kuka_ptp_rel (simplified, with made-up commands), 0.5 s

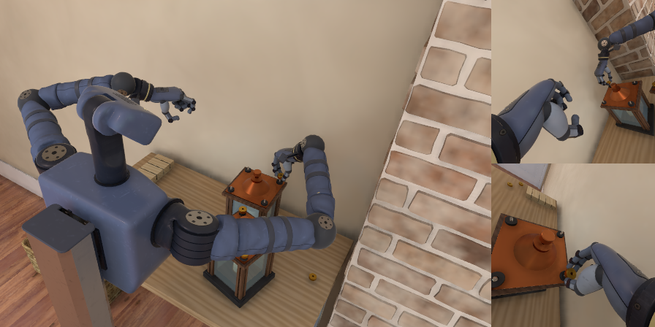R joints 74 45 -64 80 97 -68 -34, 620 -199 1090, 3 3 -100, 46 89 4, 17, tips 15 29 124, 24 61 125, 6 62 126, -10 42 57, -21 39 53. L joints 98 66 -73 128 83 -46 27, 479 115 1282, 33 -34 -88, -62 63 -47, 18, tips 17 -24 106, 17 -70 108, 6 -44 74, -10 -40 66, -21 -39 60. Torso joints 781. Base. Camera -450 -606 1994, 71 36 -61, 51 -86 7

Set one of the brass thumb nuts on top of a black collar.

R: PTP_REL {A1 -0.94, A2 0.00, A3 -0.09, A4 0.15, A5 -0.37, A6 0.84, A7 -0.25}
R: GRIP(2.8)
L: GRIP(18.0)
